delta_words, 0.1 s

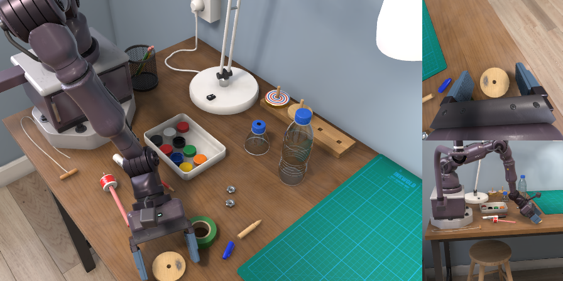R -75 662 365, 27 66 -70, -93 0 -36, 82. Camera 691, 0 70 71, 100 0 0

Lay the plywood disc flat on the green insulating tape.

R down 5
